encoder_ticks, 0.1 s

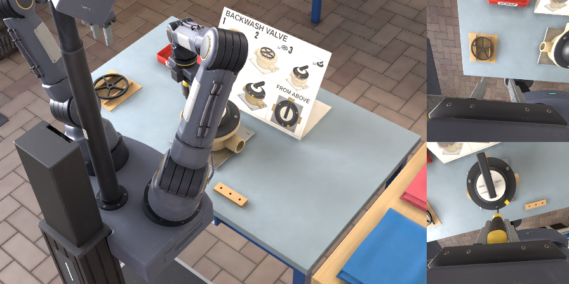R joints -28 31 21 106 -27 64 75, 334 26 258, -1 -1 -100, -18 -98 1, 29. L joints 0 -4 -17 108 -22 71 -12, 326 376 308, 0 0 -100, -1 -100 0, 46. Torso joints 567. Base. Camera -645 -980 1540, 50 47 -73, 65 -76 -5
1726,2396,2290,3251,1745,2782,2896,29,2054,2000,1853,3279,1803,2853,1915,46,567,0,0,2048

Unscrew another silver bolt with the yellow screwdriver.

1684,2387,2230,3251,1778,2765,3211,0,2054,2001,1853,3279,1803,2852,1915,46,567,0,0,2048
